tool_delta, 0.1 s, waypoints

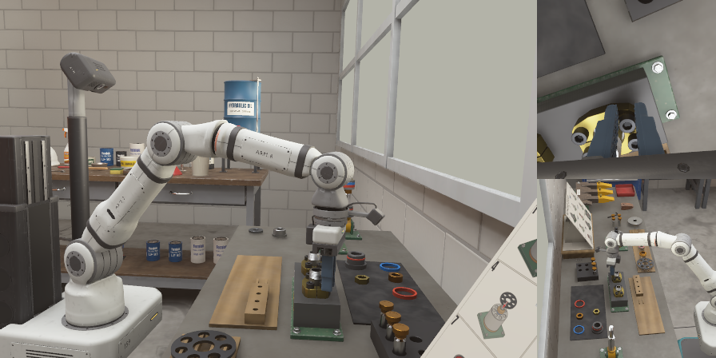R 125 306 790, 0 100 0, -31 1 -95, 16. Base. Camera 397, 0 13 99, 100 -2 0

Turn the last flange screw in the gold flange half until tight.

R498505500500500570495 B500500499
